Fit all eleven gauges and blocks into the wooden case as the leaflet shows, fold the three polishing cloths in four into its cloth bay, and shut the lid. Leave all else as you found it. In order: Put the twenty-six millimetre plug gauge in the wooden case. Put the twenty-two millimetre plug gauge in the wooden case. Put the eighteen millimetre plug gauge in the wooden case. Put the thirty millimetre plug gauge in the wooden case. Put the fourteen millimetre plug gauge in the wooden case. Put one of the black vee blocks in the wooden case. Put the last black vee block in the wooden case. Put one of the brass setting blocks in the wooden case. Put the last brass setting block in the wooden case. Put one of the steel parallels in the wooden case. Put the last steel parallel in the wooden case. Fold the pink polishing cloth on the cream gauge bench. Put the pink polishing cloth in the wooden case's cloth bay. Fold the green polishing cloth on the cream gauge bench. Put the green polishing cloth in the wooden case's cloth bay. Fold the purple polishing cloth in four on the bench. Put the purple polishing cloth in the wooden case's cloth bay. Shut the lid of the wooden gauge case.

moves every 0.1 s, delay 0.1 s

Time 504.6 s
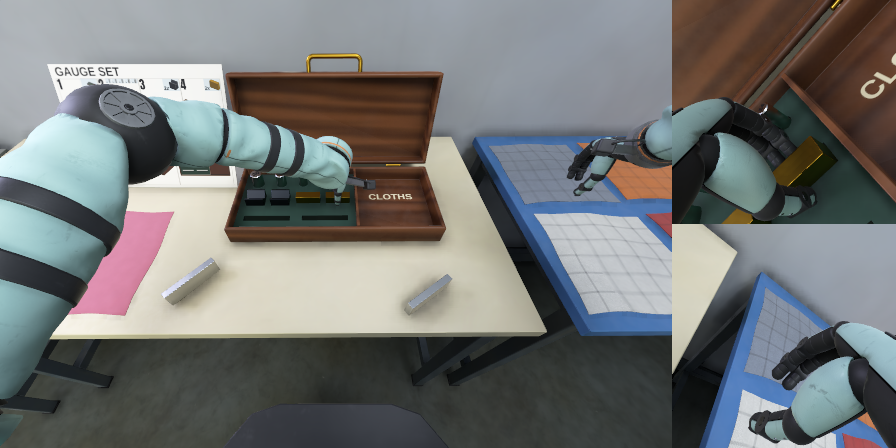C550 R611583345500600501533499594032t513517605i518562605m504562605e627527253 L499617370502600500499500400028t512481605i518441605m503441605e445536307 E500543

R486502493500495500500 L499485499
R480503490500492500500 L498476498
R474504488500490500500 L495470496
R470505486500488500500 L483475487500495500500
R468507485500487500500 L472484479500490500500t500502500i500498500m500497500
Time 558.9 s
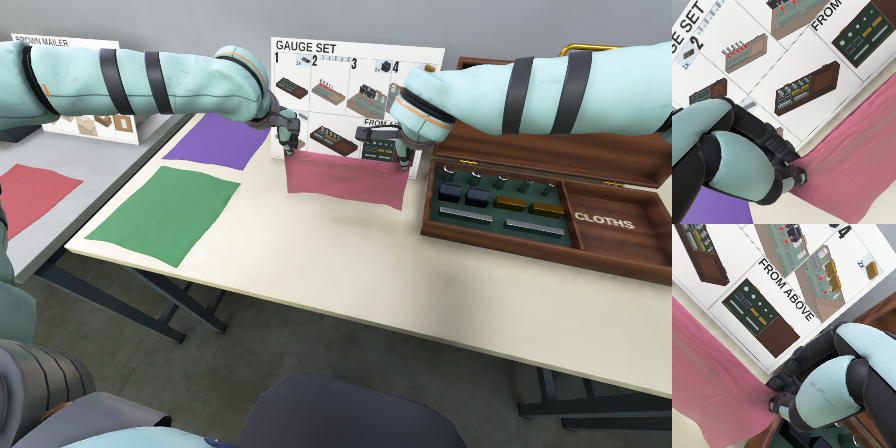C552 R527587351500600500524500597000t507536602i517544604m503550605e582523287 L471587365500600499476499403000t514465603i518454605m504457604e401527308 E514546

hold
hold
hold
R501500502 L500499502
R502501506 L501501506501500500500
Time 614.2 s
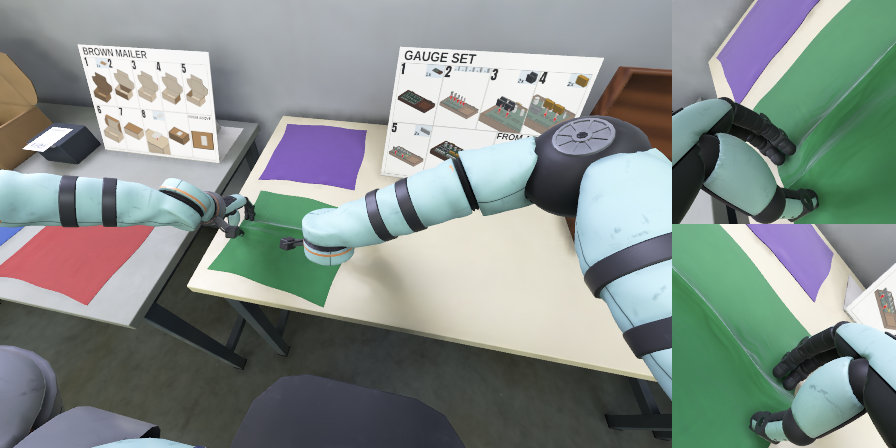C552 R497625331500600500525500597027t513521604i517562605m504560605e554543298 L441625345500600500475500403034t512484604i518438605m504437605e381543289 E511546

Ri500490498m500493499 Lt501495499i500503499m500501500
Rt499487503i500505502m500504502 Lt501486497i500509498m500504499
Ri500509503m500507503 Lt502479495i500513497m500506498
Rt498483505i500510503m500509503
Rt499492502i500509502m500507502 Lt501491498i500506499m500503500
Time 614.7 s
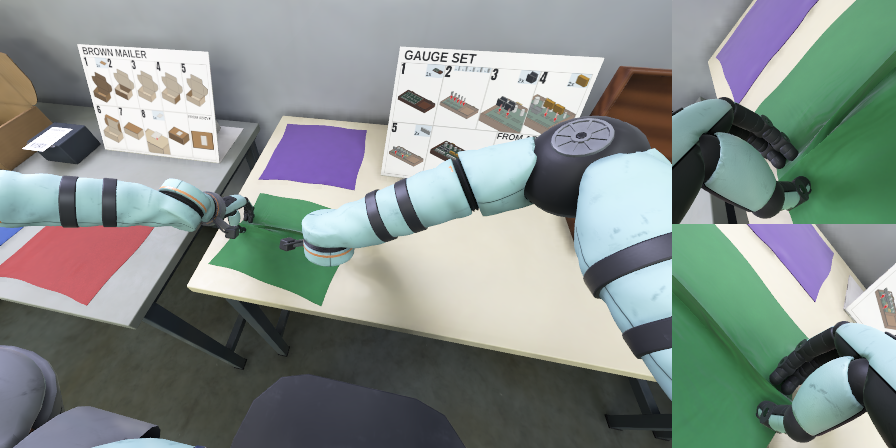C552 R497625331500600500525500597021t513523603i517557605m504557605e554543298 L441625345500600500475500403013t514470602i518447603m504443604e381543289 E511546

Rt500496501m500506502 Lt500500501i500501501
Lt499505502i500498501
R501499499t500498500i501504500 Lt499505502
Ri501502500m499502501 Lt499503501i500499501m500501501
Rt500500499i500499500 Li500500501
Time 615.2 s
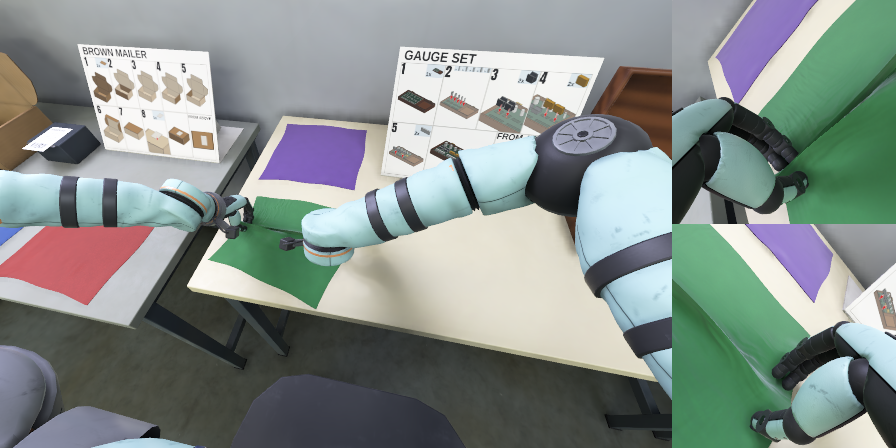C552 R497625331500600500525500597032t512518605i518564606m504562606e554542298 L441626345500600500475500403010t513469602i518449603m504445604e381543289 E511546

Rt500501500i500496500
Ri500496499m500501500 Lt500499500m500501500
Ri500497499m500500499
Lt500500501
Rm500499500 Lt500502501m500500501
Lt500503501i500498501
R501500499m500499500
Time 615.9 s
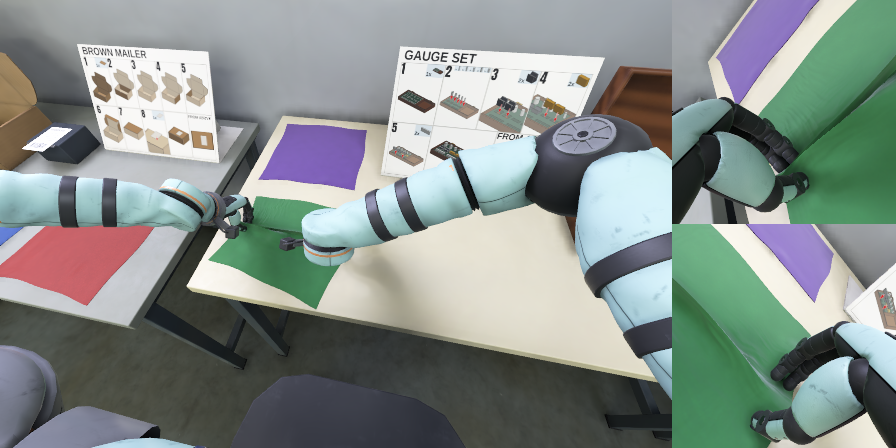C552 R497625331500600500525500597029t513519605i518559605m503561605e554542298 L441625345500600500475500403010t513470603i518450604m504446605e381543289 E511546

R501501499t500503500i500497500m500497500 Lt500501500i500500501m500501500
Rt500507499 Lt500495499i500503499m500502500
R500501500t501517496i499491498m501495499 Lt500492498i500505498m500503499
Rt502525491i499486495m501492497
R501501499t502518494i499488497m500493498 Lt500496499
Rt501506498i500495499m500497500 Lt500499500i500501500
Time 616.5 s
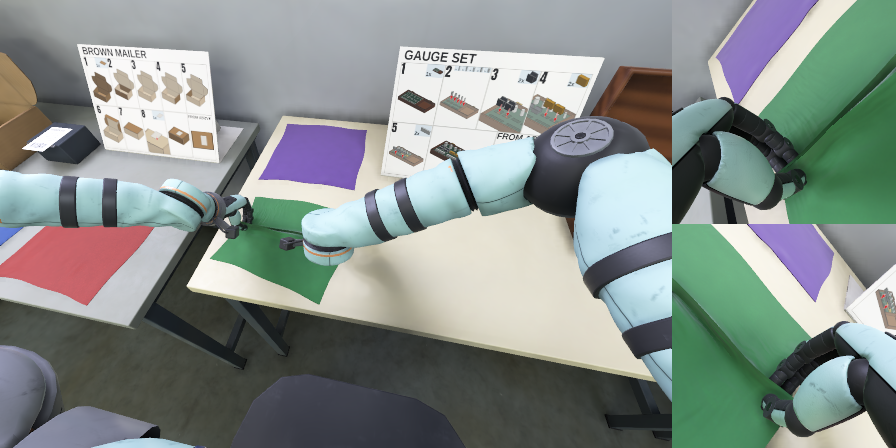C552 R497626331500600500525500597002t514536600i517549602m504554603e554543298 L441625345500600500475500403003t513466602i518452604m504449604e381543289 E511546

Rt500498502i500500501 Lt500500501i500500501m500500501
Rt500497502 Lt500501501m500499501
Rt500497502 Lt500496499i500503499m500501500
Rt500497501i500501501m500500501 Lt501495498i500504499m500503500
Rt500503499i500498500m500498500 Lt501491497i500506498m500504499
Rt501509497i500494499m500496500 Lt501491497i499507498
Rt502518492i500488495m500493498 Lt502483493i499512496m500505498
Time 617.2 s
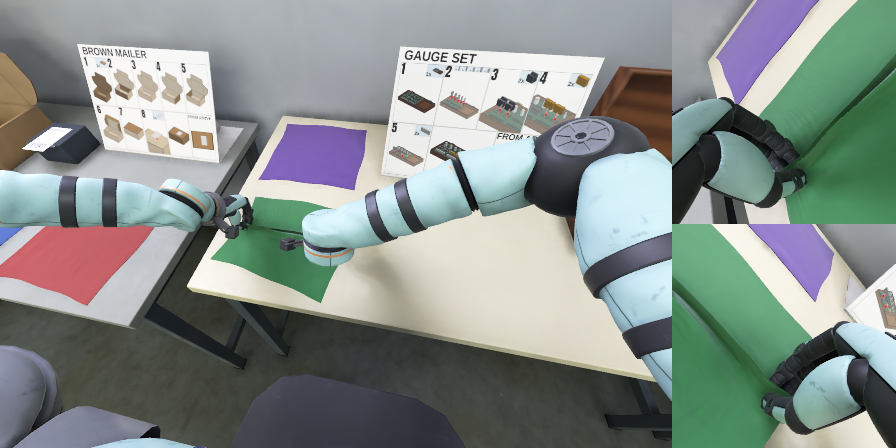C552 R497626331500600500525500597004t513534602i517549604m504552604e554543298 L441625345500600500475500403001t513466603i518453604m504451604e381543289 E511546

Rt503522488i499485493m500492497 Lt502482492i499513495m500505498
Rt503523488i499484493m500493497 Lt503476487i499518492m500508497
Ri500483492 Lt504474485i499519490m501509496
Rt505523488m500494498 Lt504473485
Rt505523487i502482492m501493497 Li499520490
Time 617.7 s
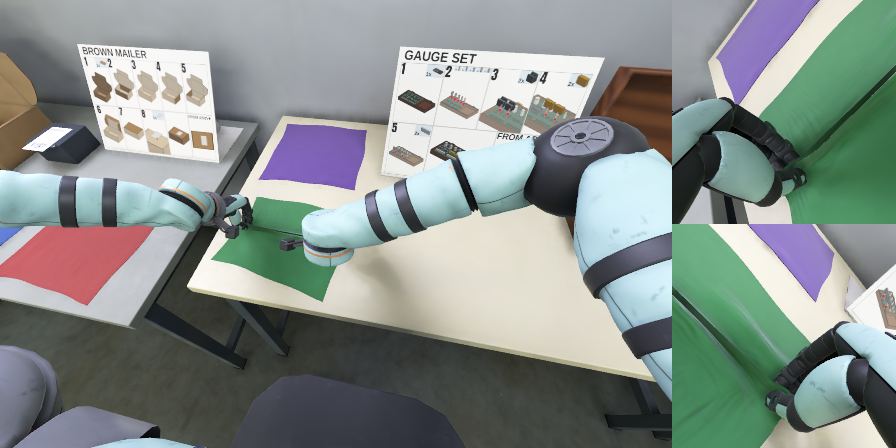C552 R497625331500600500525500597000t512537602i515548604m503547603e554543298 L441625345500600500475500403000t513465603i517453605m503453604e381543289 E511546

Rt504523487i501481492 Lm500508496
Rm501493497 Lt504473485
Rt503524486i500481491
Ri500481491
Rm500493497
hold
R500500499t503525486i499481491
hold
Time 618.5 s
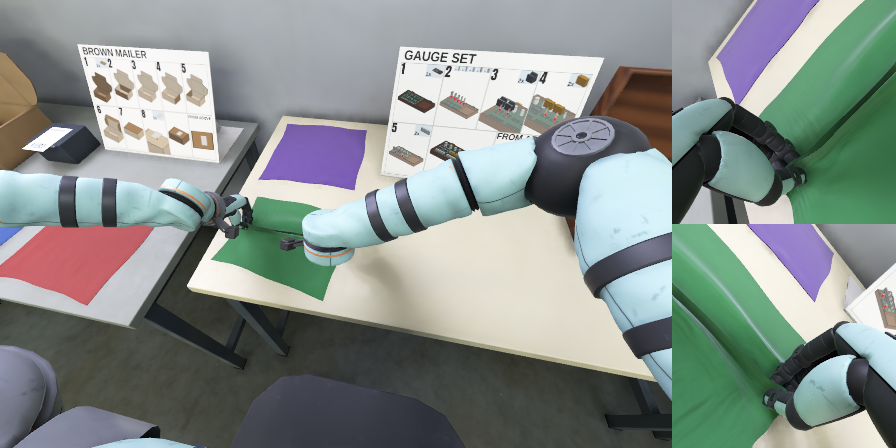C552 R497625331500600500525500597000t514537602i518547604m504545603e554543298 L441625345500600500475500403000t514465603i518453605m504454604e381543289 E511546

hold
Ri498480491m500493497
R500499499
R500495499t503526485i498480490 L501496499
R501490499e498488499 L501490499
R501484499t503527485i498480490e497482499 L501484499
R500478498e499480498 L500479499m500509496
R501476498m500493497e502483498 L500477498
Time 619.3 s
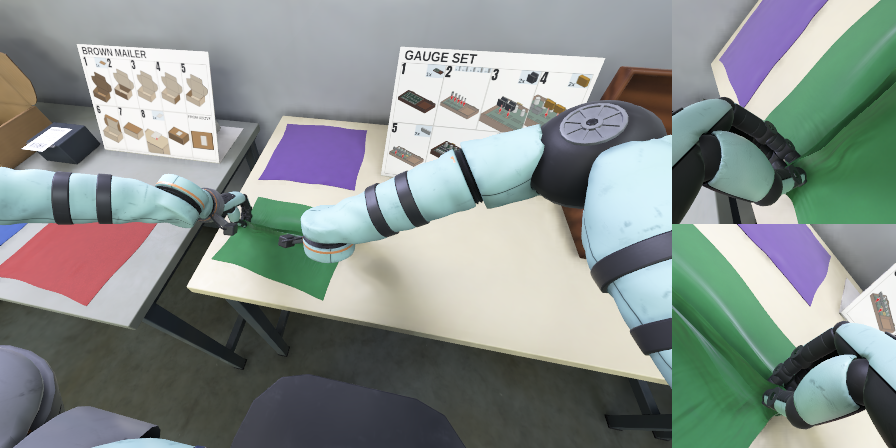C552 R497622331500600500525500597000t514537603i518547605m504544603e553538297 L441622345500600500475500403000t514465603i518453605m504454604e380541288 E511546

R501474499i498479489m500493496 L501475499
R501475499t503527484 L502475499t503472484
R501474500i498478489m501493496 L501475500
R501475501 L501476501
R501475502500499500500 L501475501
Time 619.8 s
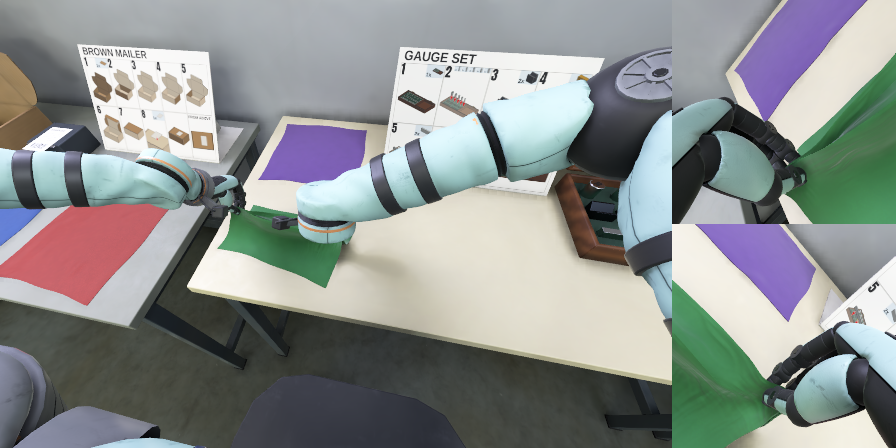C552 R497609331500600500525500597000t514537603i518547605m503543603e555528296 L441610345500600500475500403000t514465603i518453605m504454604e379534285 E511546

R502475503 L501475501500499500500
R502476504500499500500 L501475502i498521489
R502476506500499500500 L502476503500499500500
R503478508500498500500 L503478505500499500500
R504481510 L503481508
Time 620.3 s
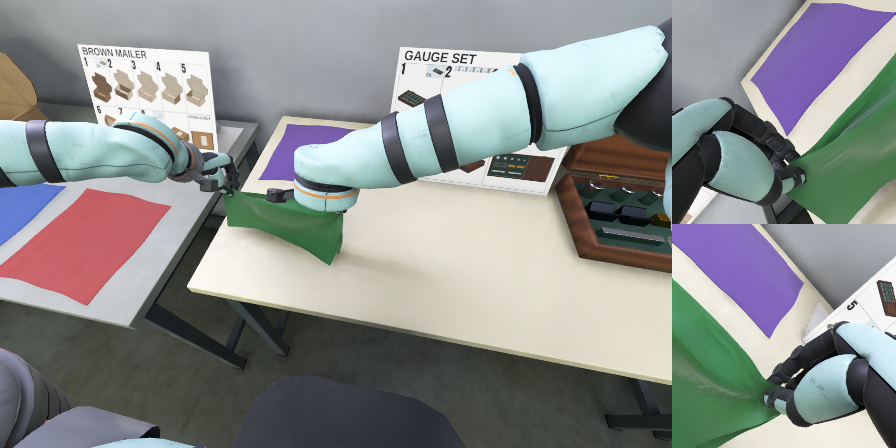C552 R497596333500600500523500597000t514537603i518547605m503542603e558520294 L441597347500600500476500403000t514465603i518453605m504454604e378530282 E511546

R504485513 L503484510500499500500
R505489517501499500500 L504488514500498500500
R505493519 L505491517
R506496521 L505494519
R506497522500499500500 L505496521501499500500
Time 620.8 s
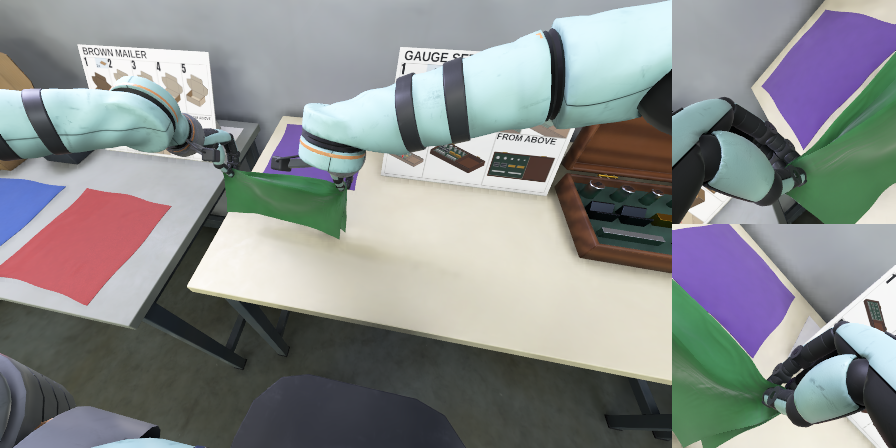C552 R499589342500600500521500598000t514537603i518547605m503542603e560518293 L443590354500600499479500402000t514465603i518453605m504454604e381529286 E511546

R506498522 L506497521
R507498522e500513504 L506497521
R507497522 L506497521500499501500e514502517
R506497521501499500500 L506497521e514501516
R505498518 L505497518501499500500e512501513
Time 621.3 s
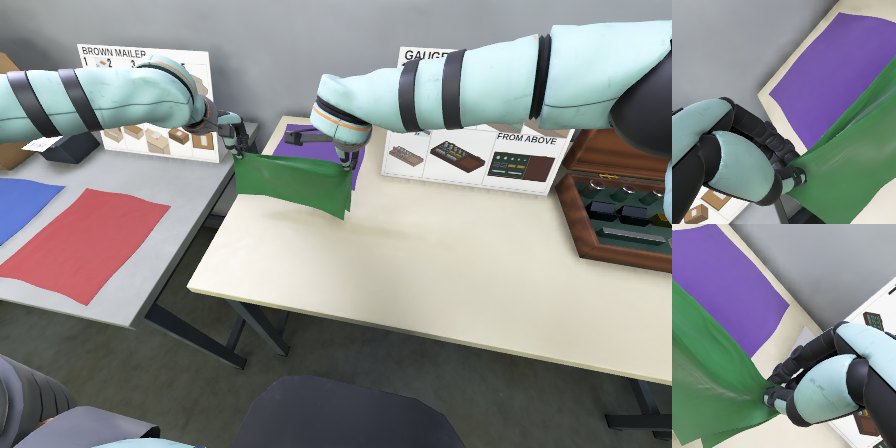C552 R502589355500600500520500598000t514537603i518547605m503542603e560523295 L446589366500600499480499402000t514465603i518453605m504454604e387530294 E511546

R504498514 L504498514e509503510
R503497510 L503497509
R502498506 L502498505
R502498502 L502498502
hold
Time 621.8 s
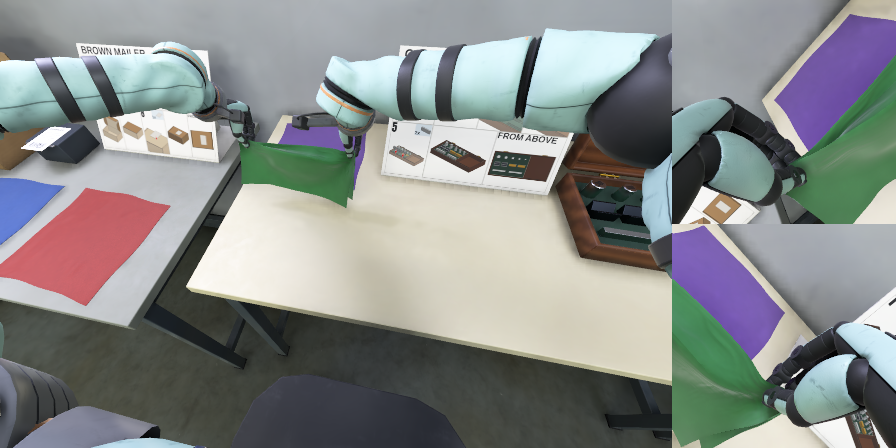C553 R504588363500600500519500598000t514537603i518547605m503542603e558525295 L447588374500600500481500402000t514465603i518453605m504454604e391531298 E511546

hold
hold
hold
hold
R500498498
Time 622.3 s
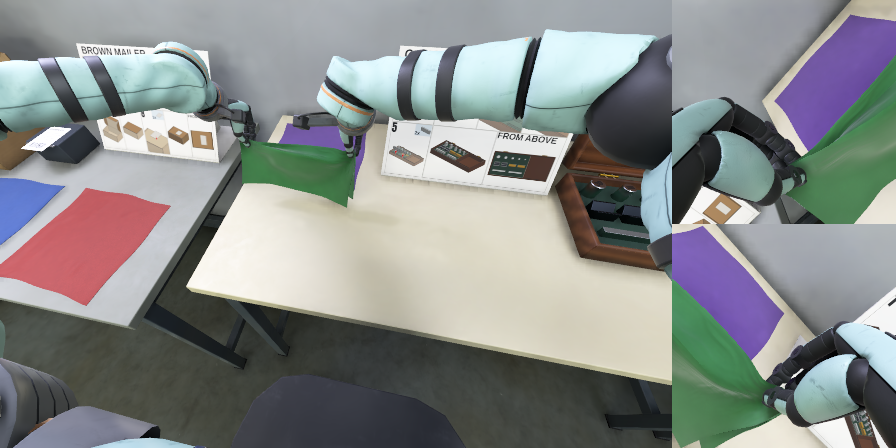C552 R504588363500600500519500598000t514537603i518547605m503542603e558525295 L447588374500600500481500402000t514465603i518453605m504454604e391531298 E511546

hold
hold
hold
R501499498
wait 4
B500498500
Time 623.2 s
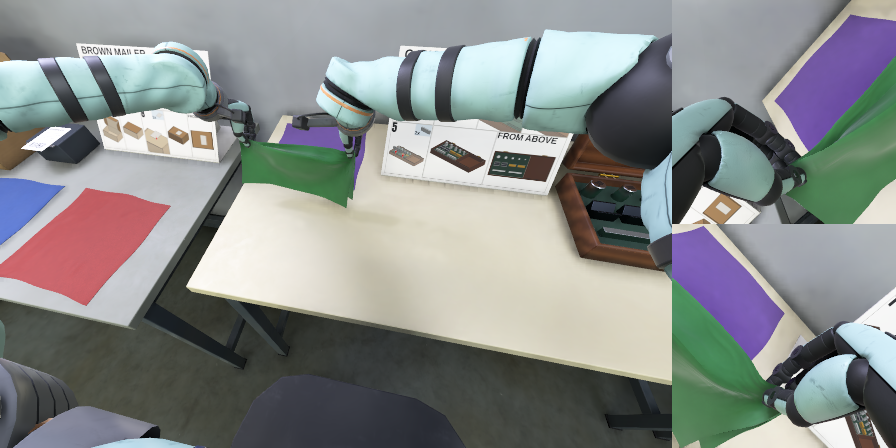C552 R504588363500600500519500598000t514537603i518547605m503542603e558525295 L447588374500600500481500402000t514465603i518453605m504454604e391531298 E511546

B500493500
B500485500
B500475500
B500467500
B500459501
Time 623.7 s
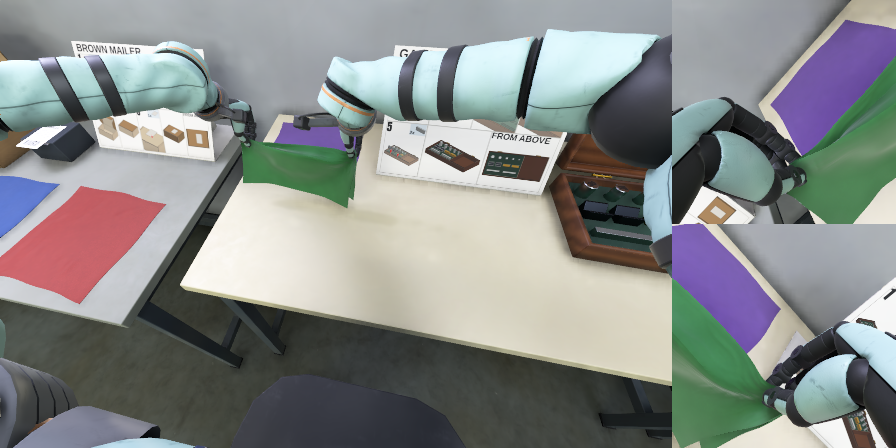C553 R505588362501600500519500598000t514537603i518547605m503542603e560525295 L448589374500600500481500402000t514465603i518453605m504454604e393531298 E512546

B500452501
B500446500
B500442500
B500437501
B500434501
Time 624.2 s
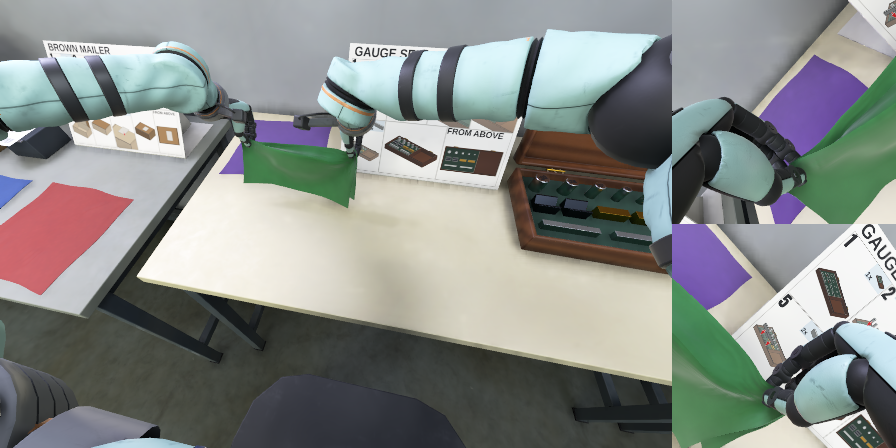C553 R504588363500600500519500598000t514537603i518547605m503542603e559525295 L448588374500600500481500402000t514465603i518453605m504454604e392531298 E512546

B500432500
B500431500
B500431501
B500433501
B500435500
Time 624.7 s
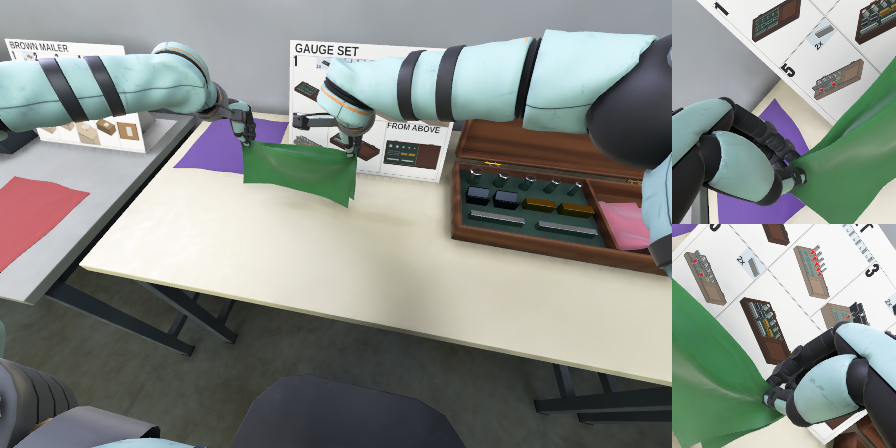C552 R504588363500600500519500598000t514537603i518547605m503542603e558525295 L447588374500600500481500402000t514465603i518453605m504454604e391531298 E511546

B500439500
B500443501
B500449501
B500456500
B500463500
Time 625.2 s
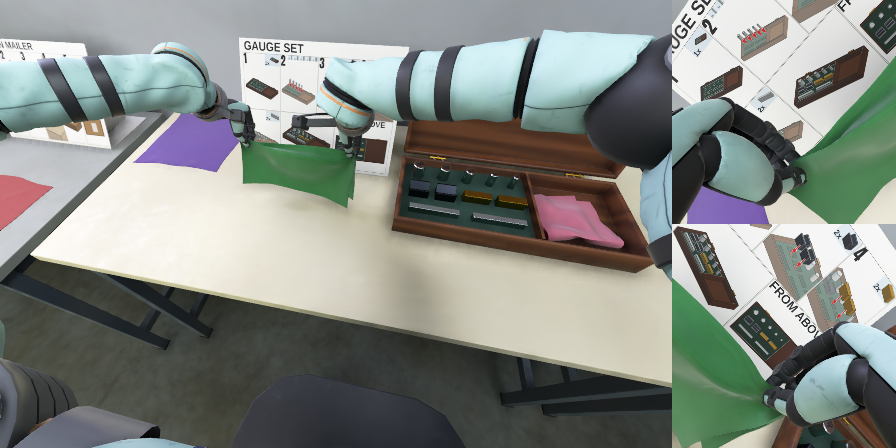C552 R503588363500600500519500598000t514537603i518547605m503542603e557525296 L447588374500600500481500402000t514465603i518453605m504454604e390531298 E511546

B501470500
B501479500
B500488500
hold
hold
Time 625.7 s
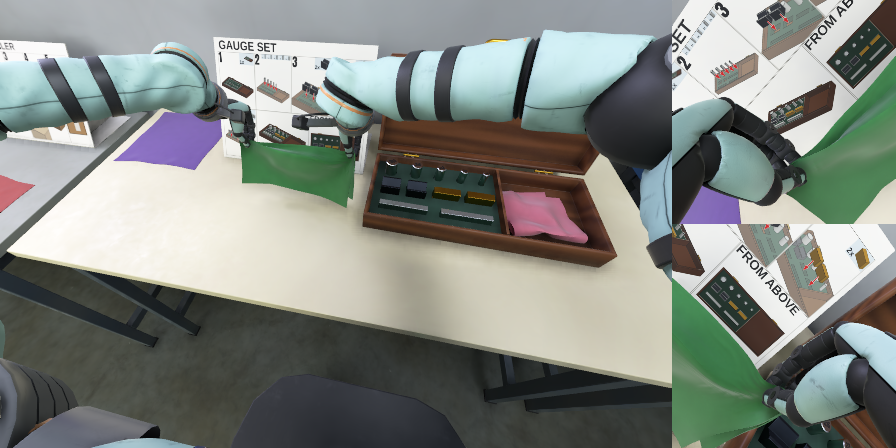C552 R503588363500600500519500598000t514537603i518547605m503542603e556525295 L447588374499600500481500402000t514465603i518453605m504454604e389531298 E511546

hold
hold
hold
hold
hold
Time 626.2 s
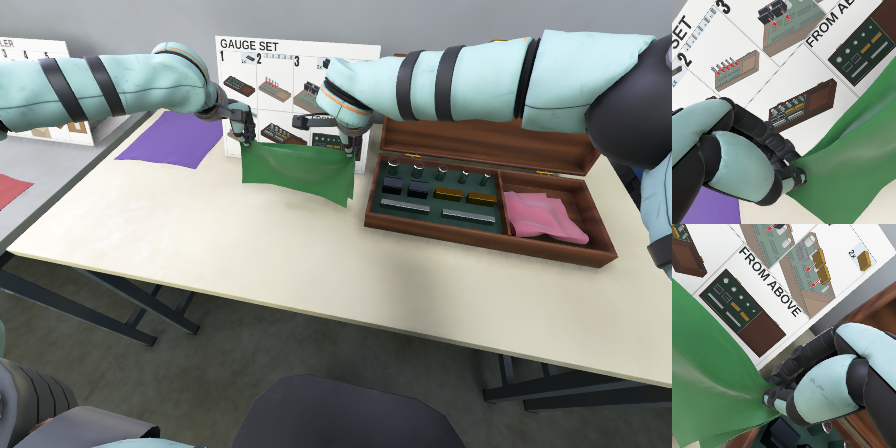C553 R504588363500600500519500598000t514537603i518547605m503542603e558525295 L447588374500600500481500402000t514465603i518453605m504454604e391531298 E512546

hold
hold
hold
hold
hold
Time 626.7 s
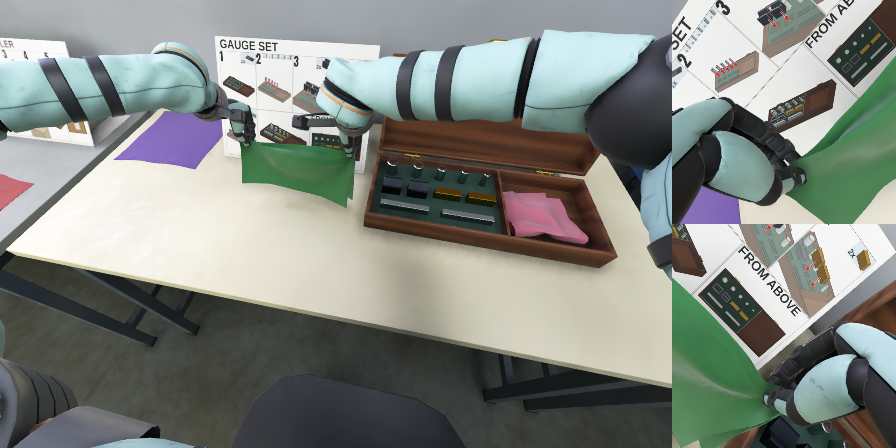C552 R504588363500600500519500598000t514537603i518547605m503542603e558525295 L447588374500600500481500402000t514465603i518453605m504454604e391531298 E511546

hold
R501502499 L501502499
R501507499 L500507499
R501512499 L500511500
R501514499 L500514499
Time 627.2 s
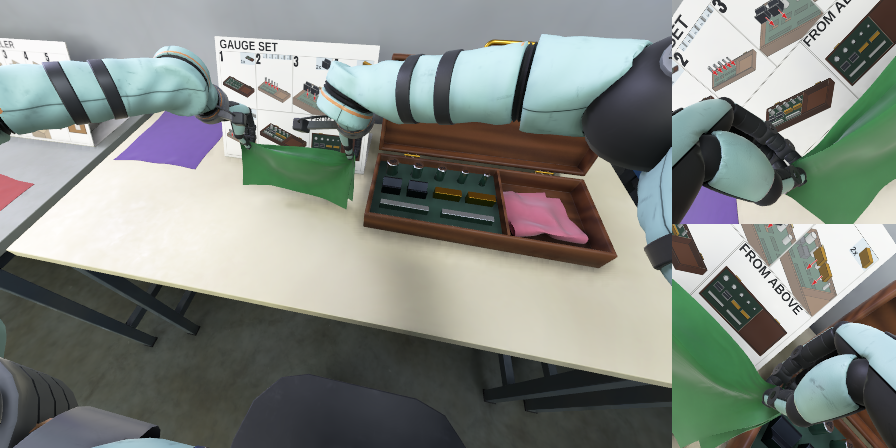C552 R504590363500600500519500598000t514537603i518547605m503542603e558527296 L447590374500600500481500402000t514465603i518453605m504454604e391532299 E511546

R500515496 L500515496501500500500
R499515492501500500500 L500515492502501500500
R498515488503500500500 L498514487502501500500
R498514484503500500500 L498513484503500499500
R498513483503500500500 L497512483503500499500
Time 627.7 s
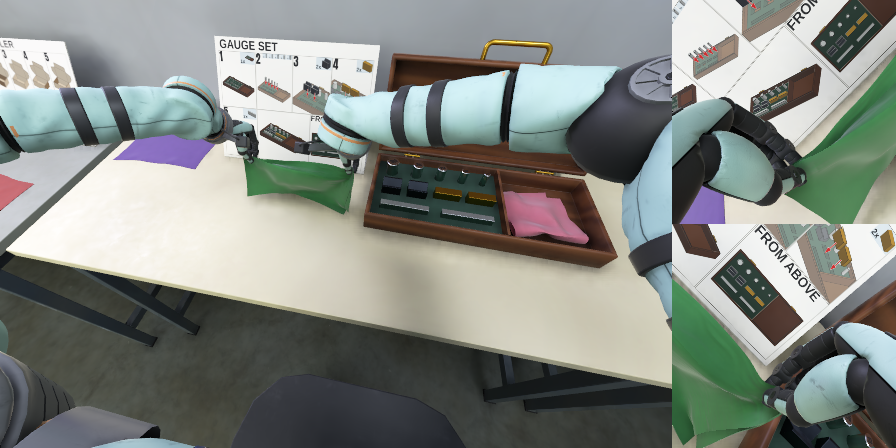C553 R503599360501600502519498598000t514537603i518547605m503542603e558530296 L446599371500600502480502402000t514465603i518453605m504454604e389535298 E511546

R498513483503500500500 L498513483502500499500
R498513483503500499500 L498513483502500500500
R497512483502500499500 L497513483503500500500
R497512483502500500500 L497513483503500499500
R497513483503500500500 L497512483503500499500
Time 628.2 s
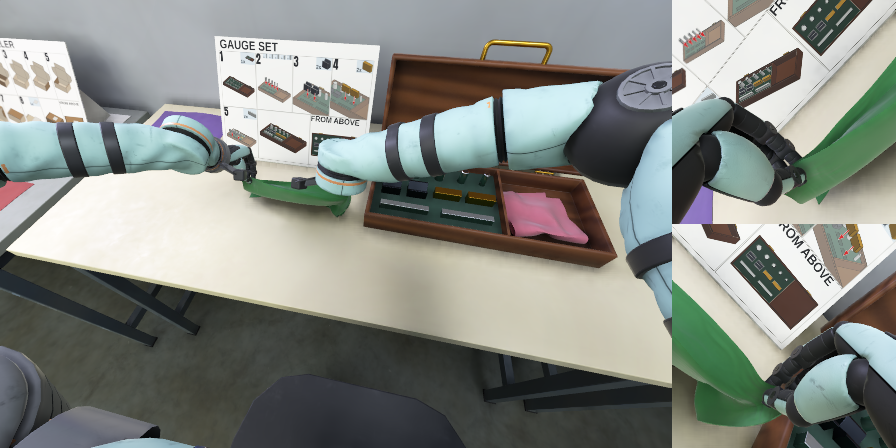C552 R501607352502600508519492598000t514537603i518547605m503542603e557532297 L445607363501600507480508402000t514465603i518453605m504454604e385538293 E511546

R498513483503500499500 L498512483503500499500
R498512482503500499500 L498512483503500499500
R497512482504500499500 L497512482503500500500
R497512483504501499500e486499499 L497512482504500500500
R497512483503500499500 L497512482504500499500
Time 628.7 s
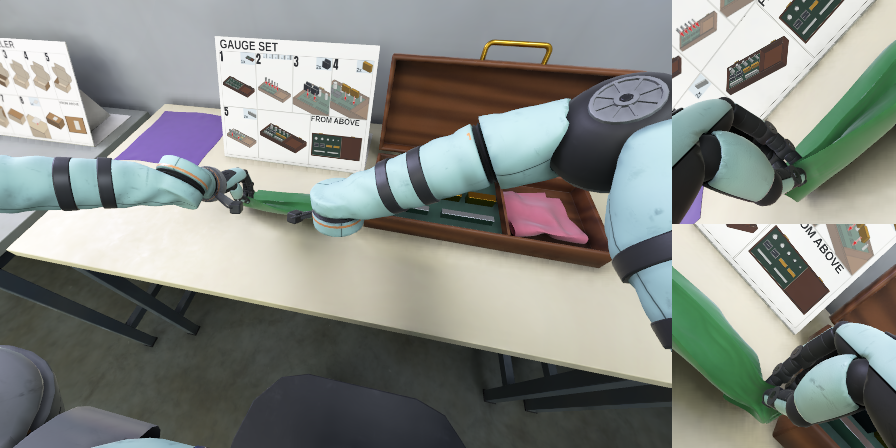C552 R499615343503599514519486597000t514537603i518547605m503542603e555534297 L443615354503599513480514403000t514465603i518453605m504454604e381542289 E511546

R497512482503500499500 L497512482503500499500
R498512481503500500500 L497511482503500500500
R498510482503500500500 L498510483503500500500
R498508484 L498508484
R498506487 L498506486
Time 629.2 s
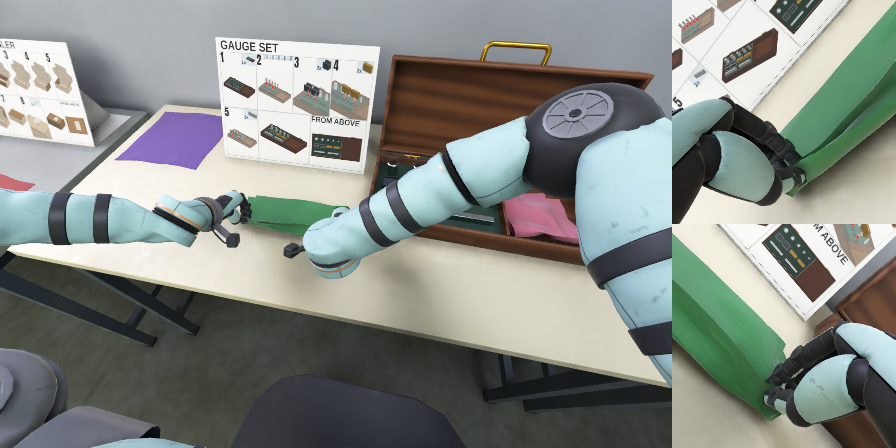C552 R498622334503598520519480596000t514537603i518547605m503542603e548535297 L441622346504598520480520404000t514465603i518453605m504454604e378546285 E511546

R499504490 L499504490
R499502492 L499502493
hold
R501499498 L500499498
R501499499
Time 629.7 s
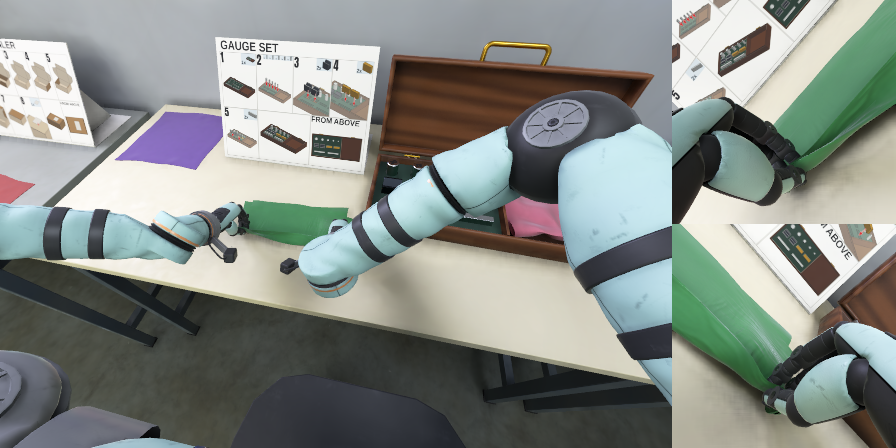C552 R497625330504598520519480596000t514537603i518547605m503542603e546536297 L440625341504598520480520404000t514465603i518453605m504454604e377547283 E511546

hold
R501498499501500500500t503527485m501494497 Lt503473485i498521490
R501498498t501516492i499488494m501501499 L501498498t502483492i499512495m500502498
R500498496t499494500i499505499m500513502 L500497496t500504500i500495500m499490501
R500498496t498477502i499517500m500521502 L500497496t499520501i500483500m499481501
R500497496t498474502i499519500 L500497496t499523501i499480500m499482501
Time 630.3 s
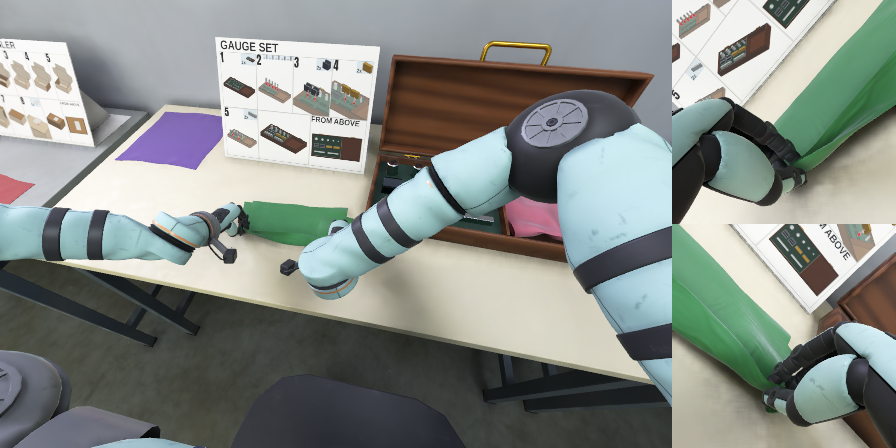C552 R497624329504598521519479596000t514537603i519548605m503546603e545536297 L440624341504598520480520404001t514465603i518453605m504452604e376547283 E511546

R500497495t499478501m500514500 L500497496t499520501
R500497495t500491500i500506500m500506500 L500497495t500509500i500493500m500495500
R500498496t500497500 L500497495i500499500
R500498496 L500497496
R500497496 L501497496e501498501
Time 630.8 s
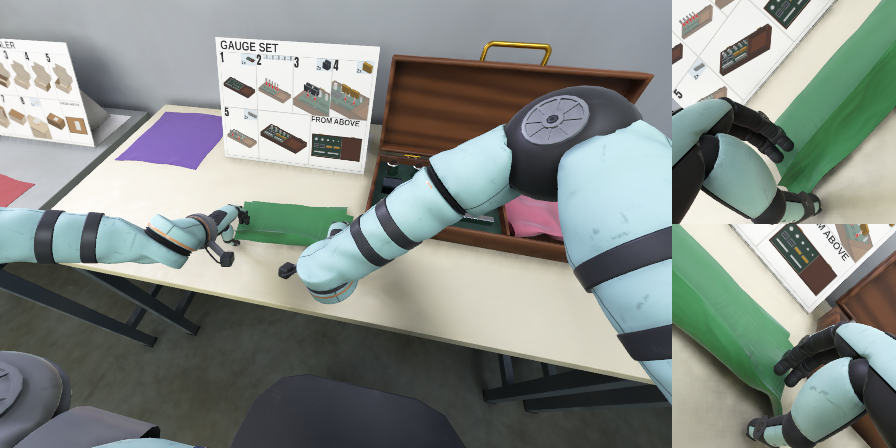C552 R497624328504598521519479596041t512512605i518566605m503566605e545535297 L440624339504598520481520404041t513487604i518434605m503434605e376546282 E511546

R500497496 L501497496e501498501
R500497496 L500497496e500497500
R500497495t500501500 L499497496
R500497495 L500497495
R500497496 L501497495
